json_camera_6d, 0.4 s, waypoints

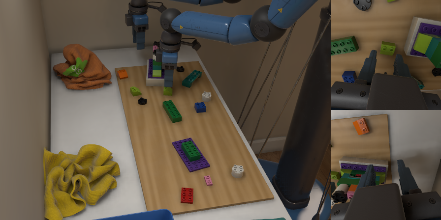R -100 -252 1485, -4 79 61, -31 -59 75, 46. L 11 -105 1382, -4 79 61, 2 -61 79, 37. Base. Camera 825, 4 -79 -61
{"right": {"position": [-0.100, -0.252, 1.485], "rotation": [-0.951, 0.160, -0.264, -0.307, -0.591, 0.746], "gripper": 0.046}, "left": {"position": [0.011, -0.105, 1.382], "rotation": [-0.999, -0.045, -0.006, 0.023, -0.610, 0.792], "gripper": 0.037}, "base": [0.000, 0.000, 0.000]}

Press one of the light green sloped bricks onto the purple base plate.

{"right": {"position": [-0.100, -0.252, 1.486], "rotation": [-0.951, 0.161, -0.264, -0.307, -0.590, 0.747], "gripper": 0.045}, "left": {"position": [0.010, -0.077, 1.408], "rotation": [-0.999, -0.045, -0.005, 0.024, -0.611, 0.792], "gripper": 0.037}, "base": [0.000, 0.000, 0.000]}
